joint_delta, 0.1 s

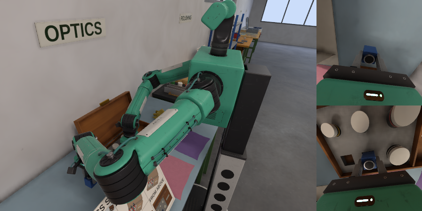R joints 66 -3 -105 86 -114 75 -75, 423 153 63, 1 1 -100, -16 -99 -1, 39. L joints 66 72 -93 108 -106 67 -59, 479 424 118, 0 -1 -100, 99 -15 0, 39. Torso joints 776. Base. Camera 46 898 829, 25 -84 -48, -95 -32 6

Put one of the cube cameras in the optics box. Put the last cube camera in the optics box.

R498500498496499498498490 L500500500500500500500490 B500500500
